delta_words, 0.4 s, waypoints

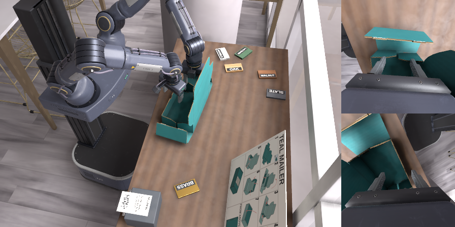R -37 978 868, -3 98 20, -75 -15 64, 74. L 62 1033 983, 1 100 0, 93 -1 -36, 68. Base. Camera 1112, -4 79 61, 100 5 0

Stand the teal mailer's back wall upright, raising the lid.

R left 25 up 19 near 91 tipaway 17 cw 31 tipleft 4 open 17 L left 3 down 12 away 2 tipleft 1 open 1 B500500500
